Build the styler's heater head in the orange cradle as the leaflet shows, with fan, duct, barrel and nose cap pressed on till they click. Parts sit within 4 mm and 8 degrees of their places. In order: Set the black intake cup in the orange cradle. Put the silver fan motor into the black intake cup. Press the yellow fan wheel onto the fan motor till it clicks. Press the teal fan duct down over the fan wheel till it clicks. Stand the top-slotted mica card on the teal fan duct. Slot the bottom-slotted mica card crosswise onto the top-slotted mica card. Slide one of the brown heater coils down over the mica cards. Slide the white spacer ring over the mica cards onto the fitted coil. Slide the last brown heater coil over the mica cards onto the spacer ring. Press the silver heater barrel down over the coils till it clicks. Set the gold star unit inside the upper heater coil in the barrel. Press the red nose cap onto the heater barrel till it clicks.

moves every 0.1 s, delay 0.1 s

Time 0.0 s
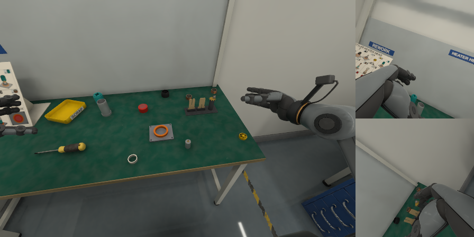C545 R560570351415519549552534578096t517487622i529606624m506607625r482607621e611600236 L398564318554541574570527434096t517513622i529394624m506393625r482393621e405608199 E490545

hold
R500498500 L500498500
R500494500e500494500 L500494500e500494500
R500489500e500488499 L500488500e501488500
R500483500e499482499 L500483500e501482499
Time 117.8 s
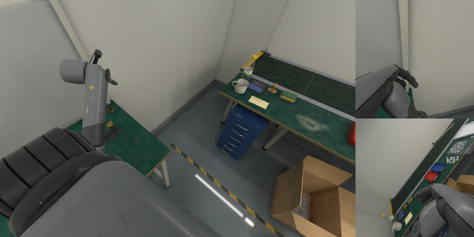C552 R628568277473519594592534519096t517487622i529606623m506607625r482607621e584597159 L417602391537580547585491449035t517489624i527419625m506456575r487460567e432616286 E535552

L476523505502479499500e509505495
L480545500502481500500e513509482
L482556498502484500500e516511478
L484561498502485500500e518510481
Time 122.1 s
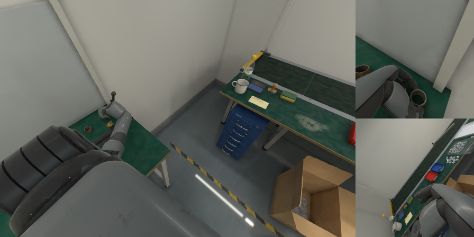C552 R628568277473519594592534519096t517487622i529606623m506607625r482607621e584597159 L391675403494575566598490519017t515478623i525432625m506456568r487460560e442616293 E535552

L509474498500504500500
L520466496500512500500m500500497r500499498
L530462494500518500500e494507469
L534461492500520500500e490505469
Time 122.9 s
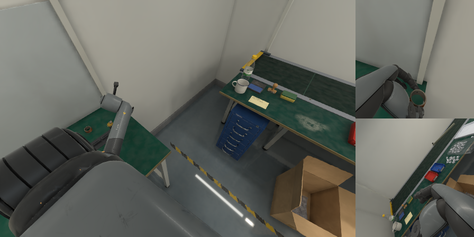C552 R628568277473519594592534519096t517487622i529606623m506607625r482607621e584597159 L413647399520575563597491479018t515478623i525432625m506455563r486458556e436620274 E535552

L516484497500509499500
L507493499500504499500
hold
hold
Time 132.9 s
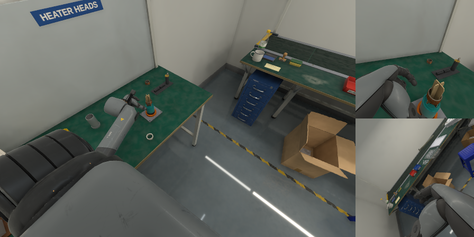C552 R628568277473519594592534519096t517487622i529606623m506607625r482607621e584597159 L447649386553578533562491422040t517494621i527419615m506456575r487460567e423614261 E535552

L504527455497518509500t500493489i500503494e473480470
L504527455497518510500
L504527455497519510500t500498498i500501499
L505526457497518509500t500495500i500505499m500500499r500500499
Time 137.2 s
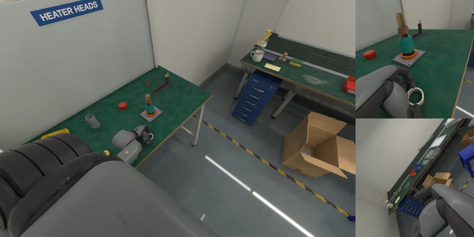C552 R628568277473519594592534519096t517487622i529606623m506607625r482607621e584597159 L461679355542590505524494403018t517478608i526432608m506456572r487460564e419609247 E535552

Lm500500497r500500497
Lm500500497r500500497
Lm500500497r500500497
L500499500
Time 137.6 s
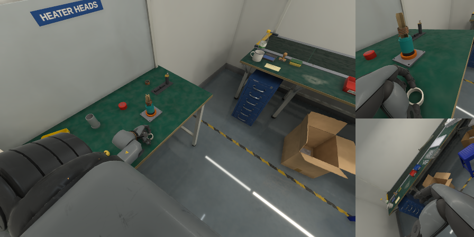C552 R628568277473519594592534519096t517487622i529606623m506607625r482607621e584597159 L461679355542590506524494403017t516478607i526431609m506456568r487460560e419609247 E535552

L500491501t503490497m500500497r500499497
L498480504
L493470515500498500500m500500497
L488465528500495500500m500499498r500499499
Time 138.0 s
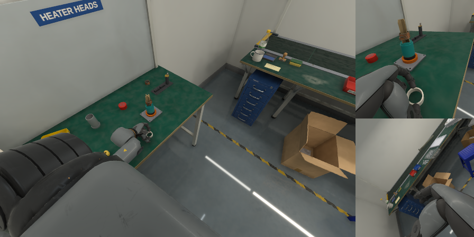C552 R628568277473519594592534519096t517487622i529606623m506607625r482607621e584597160 L459671358542590506526495404017t517477608i526431609m506456565r487459557e417608248 E535552

L486462538500494500500
L485462541499495501500
L484461541499495501500
L483461540500494500500
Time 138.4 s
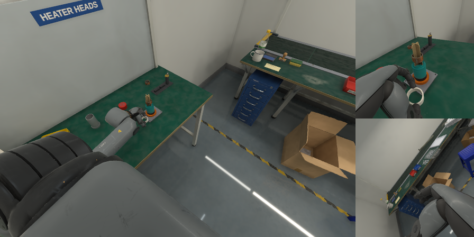C552 R628568277473519594592534519096t517487622i529606623m506607625r482607621e584597159 L452655375541591509534494406018t517477608i526431609m506455564r487458557e413608261 E535552

L483461540501494500500
L484462540500494501500e494492538
L487468534500495501500
L490476525500496500500
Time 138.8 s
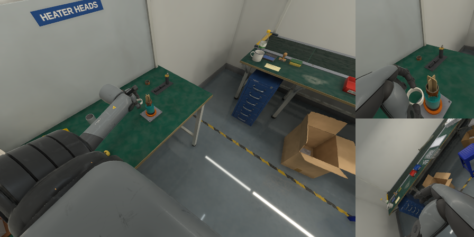C552 R628568277473519594592534519096t517487622i529606623m506607625r482607621e584597159 L446639392540591513542494409018t517477608i526431609m506455564r487458557e411605277 E535552

L494486514
hold
L500499500501500501500
hold
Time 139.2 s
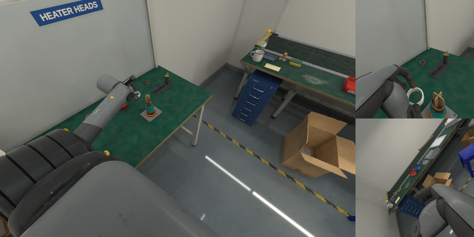C552 R628568277473519594592534519096t517487622i529606623m506607625r482607621e584597159 L444635396540591514543494410018t517477608i526431609m506455564r487458557e411604280 E535552

hold
hold
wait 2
L501501499
hold
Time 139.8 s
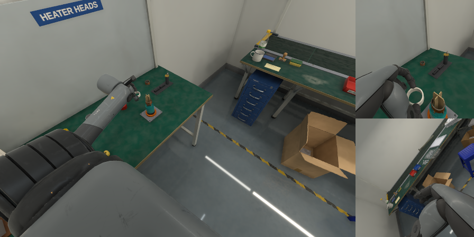C552 R628568277473519594592534519096t517487622i529606623m506607625r482607621e584597159 L444636396539591514543495410018t517477608i526431609m506455564r487458557e411604280 E535552

hold
hold
L513501505500500499500
L526503509
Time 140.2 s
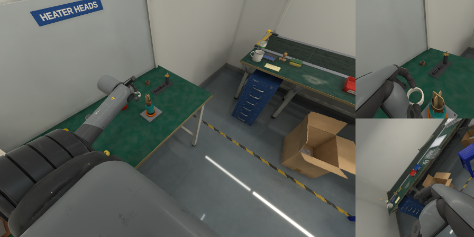C552 R628568277473519594592534519096t517487622i529606623m506607625r482607621e584597160 L447636396540591514543495410018t517477608i526431609m506455564r487458557e412605281 E535552

L530505510499500499500
L526506508499499499500
L515507504
L505509501
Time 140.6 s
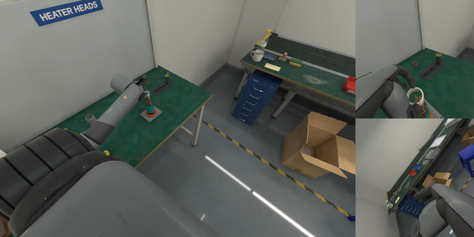C553 R628568277473520594592534519096t517487622i529606623m506607625r482607621e583597159 L457639399541590513544493410018t517477608i526431609m506455564r487458557e417607286 E535552

L500508500
L499506500
hold
hold
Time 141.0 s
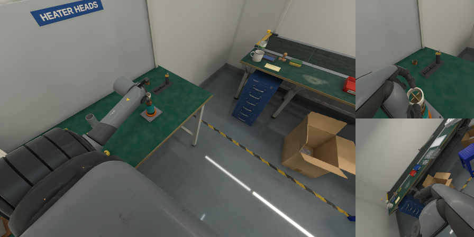C552 R628568277473519594592534519096t517487622i529606623m506607625r482607621e584597159 L457641400541590513544493410018t517477608i526431609m506455564r487458557e418608286 E535552

hold
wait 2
L500500500
L500503500
L500509500
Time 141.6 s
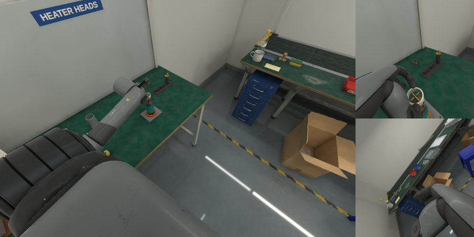C552 R628568277473519594592534519096t517487622i529606623m506607625r482607621e584597159 L457641400541590513544493410018t517477608i526431609m506455564r487458557e418608286 E535552

L500513500
L500514499
L500513500
L500510500
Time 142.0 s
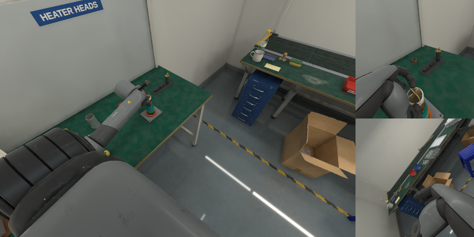C552 R628568277473519594592534519096t517487622i529606623m506607625r482607621e584597159 L457647399541590513544493410018t517477608i526431609m506455564r487458557e419609285 E535552

L500506500
hold
hold
hold
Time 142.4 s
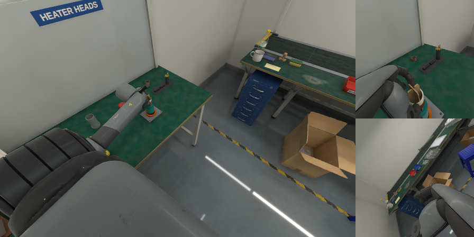C552 R628568277473519594592534519096t517487622i529606623m506607625r482607621e584597159 L457649400541590513544493410018t517477608i526431609m506455564r487458557e420610284 E535552

Lt502491499i499509498r500499500
Lt502497506i500501508m500500501
Lt501511515i501483517m500501505r500501503
Lt499528514i503470514m500502508r500501505
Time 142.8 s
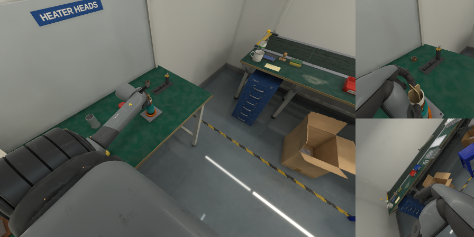C552 R628568277473519594592534519096t517487622i529606623m506607625r482607621e584597160 L457649400541590514544494410021t518479615i526427619m506456565r486457557e420610285 E535552

Lt499533508i502471506m500499507r500503507
Lt500524500m500500506r500502507
Li501492498m500500504r500501505
hold
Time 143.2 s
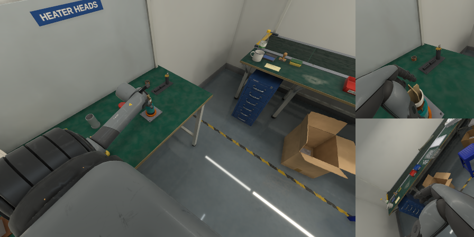C552 R628568277473519594592534519096t517487622i529606623m506607625r482607621e584597159 L457649399541590513544493410068t517511622i529397625m506456574r487460566e420610284 E535552

hold
Lt500501500
hold
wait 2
L491496497t500495502i500505501
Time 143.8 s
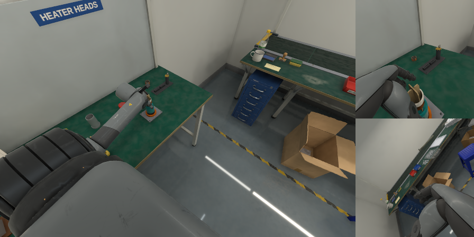C552 R628568277473519594592534519096t517487622i529606623m506607625r482607621e584597159 L457649400541590513544493410071t517513622i529395624m506457575r487460566e420610284 E535552

L480492494t500489502i499511501
L468490492500498499500t500488502i499511501e481491487
L461490490501495499500t500489500i499512500e482491483
L453493488502487498500t500490500i499511500
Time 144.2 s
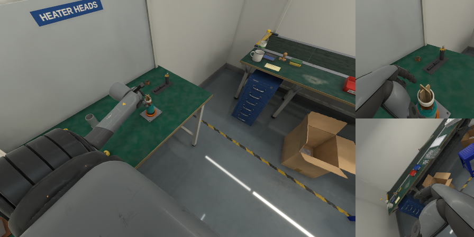C552 R628568277473519594592534519096t517487622i529606623m506607625r482607621e584597159 L447646397541590515546494411054t517502624i528406625m506457575r487460566e413606279 E535552

L448498486503479497500t500490500i499510500
L446501485503475496500t500495500i500504500
L446500485503474496500t500496500i500503500
L446501486503474496500
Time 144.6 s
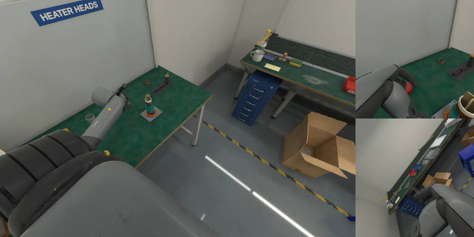C552 R628568277473519594592534519096t517487622i529606623m506607625r482607621e584597159 L424644391539587531570494429039t517492624i527417625m506457575r487460566e416610267 E535552

L446502485503474497500t500498500e510507484
L448501481503474497500e511506484
L450500476504474498500i500503500e513507483
L453501471504475498500t500490499i499513498m500500498r500500498
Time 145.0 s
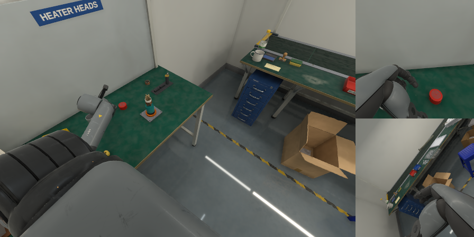C552 R628568277473519594592534519096t517487622i529606623m506607625r482607621e584597159 L401645384528583548592492460036t517490624i527418625m506457575r487460566e421613260 E535552

L456501468504476499500t500501500i500501500m500499500r500500501
L457500466504477500500t499501500i500496500r500500501
L457501466504477500500m500500501r500500501e506500483
L457502466505476499500t500501500e496495483
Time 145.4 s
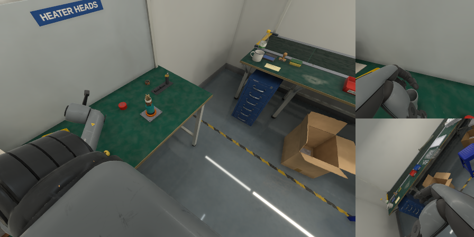C552 R628568277473519594592534519096t517487622i529606623m506607625r482607621e584597159 L381644370510579560600492494034t517489624i527420625m506456575r487460567e426614252 E535552

L458502467504477499500e491492485
L466501473503481499500e494494491
L476499482503487500500e499498496
L488501491501493500500
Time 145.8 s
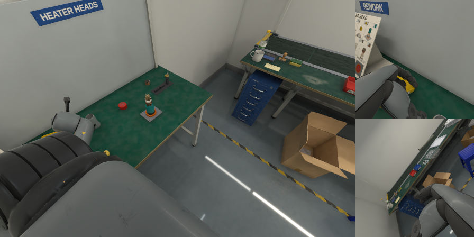C552 R628568277473519594592533519096t517487622i529606623m506607625r482607621e584597160 L365645358491575565597490524035t517489624i527419625m506456575r487460567e424612248 E535552

hold
hold
hold
L500499500
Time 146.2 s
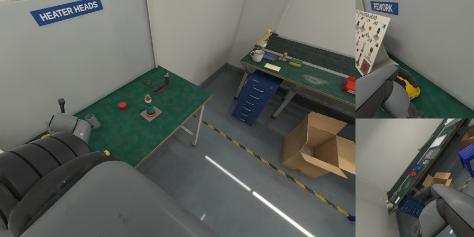C552 R628568277473519594592534519096t517487622i529606623m506607625r482607621e584597159 L362645356489575565596490528035t517489624i527419625m506456575r487460567e424612248 E535552

hold
B502500500
B508500500
B516500499
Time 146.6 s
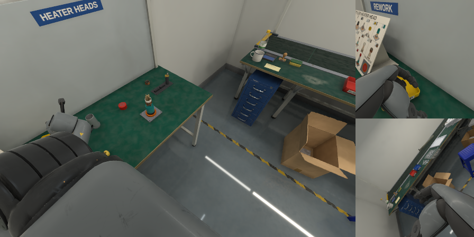C552 R629567277473519594592533519096t517487622i529606623m506607625r482607621e584597160 L362645356489575565596490528035t517489624i527419625m506456575r487460567e424612248 E535552

B525500498
L502501503 B534500497
B542500497
B548500496
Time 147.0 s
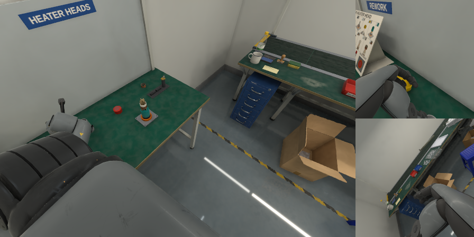C552 R628568277473519594592533519096t517487622i529606623m506607625r482607621e584597160 L362645356489575565596490528035t517489624i527419625m506456575r487460567e424612248 E535552

B554500496
B560500495
B564500495
B567499495
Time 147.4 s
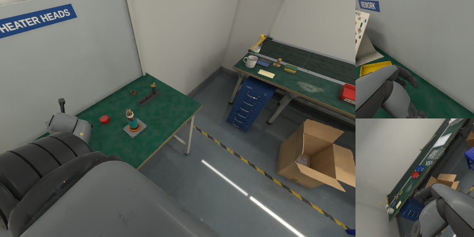C552 R628568277473519594592533519096t517487622i529606623m506607625r482607621e584597160 L362645356489575565596490528035t517489624i527419625m506456575r487460567e424612248 E535552

B569499495
B571500496
B571500497
B569500496
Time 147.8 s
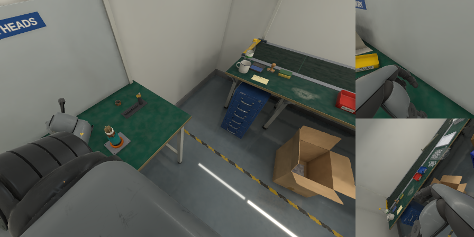C552 R628568277473519594592534519096t517487622i529606623m506607625r482607621e584597159 L362645356489575565596490528035t517489624i527419625m506456575r487460567e424612248 E535552

B566499495
B563500495
B559500496
B554500497
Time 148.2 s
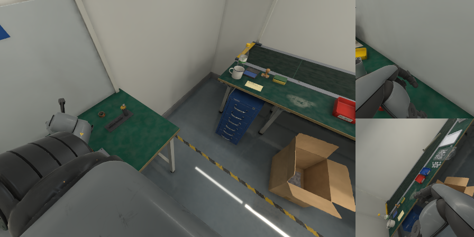C553 R628568277473520594592534519096t517487622i529606623m506607625r482607621e584597159 L362645356489575565596490528035t517489624i527419625m506456575r487460567e424612247 E535552

B548500496
B541500497
B533500498
B524500498
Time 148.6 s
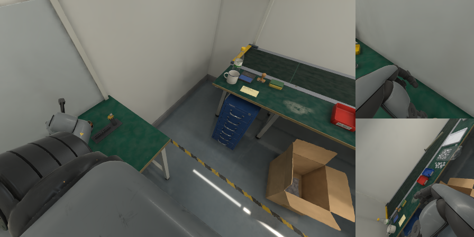C553 R628568277473520594592534519096t517487622i529606623m506607625r482607621e583597159 L362645356489575565596491528035t517489624i527419625m506456575r487460567e423612247 E535552

B515500498
B507500499
hold
hold
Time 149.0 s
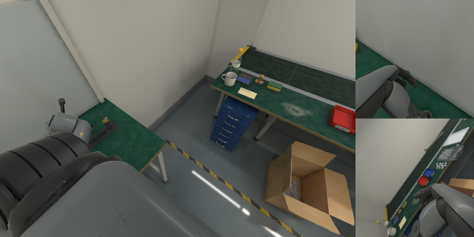C553 R628568277473520594592534519096t517487622i529606623m506607625r482607621e584597159 L362645356489575565596490528035t517489624i527419625m506456575r487460567e424612247 E535552

hold
hold
hold
L501511501e496497498
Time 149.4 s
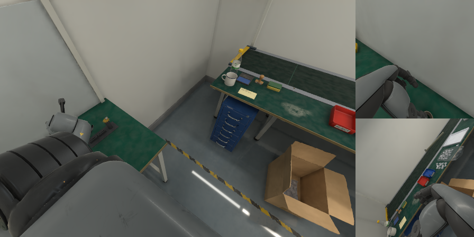C552 R628568277473519594592534519096t517487622i529606623m506607625r482607621e584597159 L362645356489575565596490528035t517489624i527419625m506456575r487460567e424612248 E535552

L502523501e494496497
L503534500
L503539500500501500500e507505503
L504535501e507505504
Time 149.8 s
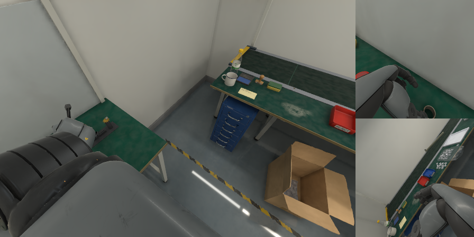C552 R628568277473519594592534519096t517487622i529606623m506607625r482607621e584597160 L363658356489575565596490527035t517489624i527419625m506456575r487460567e424612248 E535552

L503525501e505504504
L501513500e503502503
hold
R500500499 L501500501
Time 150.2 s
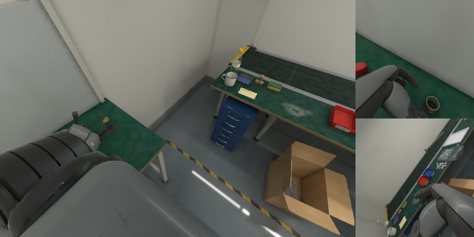C552 R628568277473519594592534519096t517487622i529606623m506607625r482607621e584597159 L364665356489575565596490527035t517489624i527419625m506456575r487460567e425613249 E535552

hold
L500501503
L497509514
L495518525
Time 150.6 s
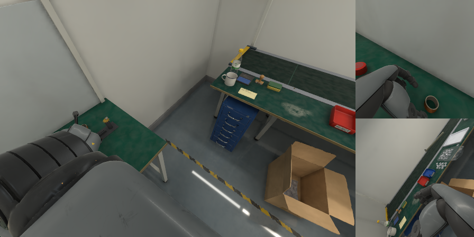C552 R628568277473519594592534519096t517487622i529606623m506607625r482607621e584597160 L364666359490575565596490527035t517489624i527419625m506456575r487460567e425614253 E535552

L495521525
L497518518
L499513510
R500500499 L499508504
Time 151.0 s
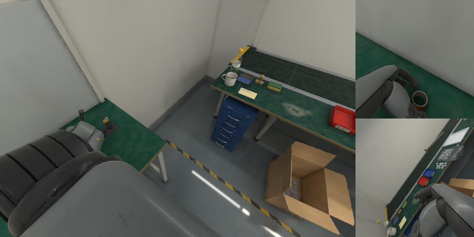C553 R629568277473520594592534519096t517487622i529606623m506607625r482607621e584597159 L363674367490575565596490527035t517489624i527419625m506456575r487460567e426616262 E535552

L499504501
hold
hold
hold
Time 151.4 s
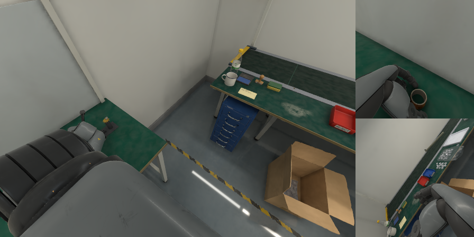C552 R628568277473519594592534519096t517487622i529606623m506607625r482607621e584597159 L362675368490575565596490527035t517489624i527419625m506456575r487460567e426616264 E535552

Lt500497500i500503500
Lt500491500i499508500
Lt500488500i499512500
Lt500489500i499512500
Lt500492500i500505500
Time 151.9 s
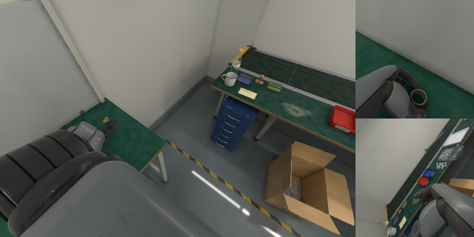C552 R628568277473519594592534519096t517487622i529606623m506607625r482607621e584597159 L362675368489575565596490527021t517480624i526428625m506456575r487460567e426616264 E535552

Lt500501500i500501500
L500500501t500493498i499509498m500500499r500500499
Lt501484495i498518494m500500497r500500497
Lt502477493i498523492
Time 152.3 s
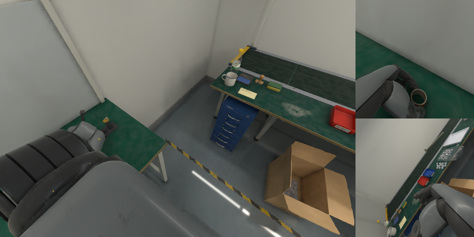C552 R628568277473519594592534519096t517487622i529606623m506607625r482607621e584597159 L362675368490575565596490527018t516478623i525431625m506456574r487460566e426616264 E535552

Li498521493m500500497r500500497
L500500499t504476494i498522493m500500497r500500497
Lm500500497r500500497
Lm500500497r500500497
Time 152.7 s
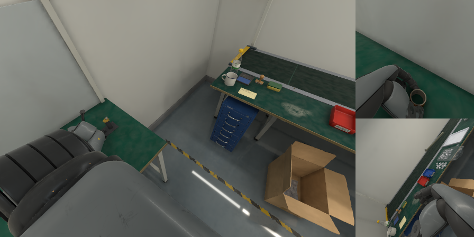C552 R628568277473519594592534519096t517487622i529606623m506607625r482607621e584597159 L362675368490575565596490527017t515477623i525432625m506456570r487460562e426616264 E535552

L500499500
L502489500m500500497r500499497
L506476502501502500500e494497490
L517464506501507501500t505484496i499516495m500500497r500499498e492495484
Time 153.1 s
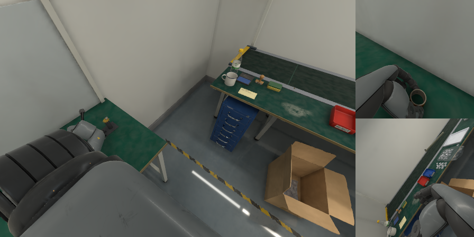C552 R628568277473520594592534519096t517487622i529606623m506607625r482607621e584597159 L363670368490575565596490526017t515477623i525432625m506456566r487459558e425615261 E535552

L529457509500512501500t505490498i499510497m500500497r500499498e491493482
L537455512500515501500t505489498i499512497m500499498e491493484
L539454513501516501500t504486497i499514496r500499499e489492487
L539455513501516500500t502483496i498517495m500499499e487491491
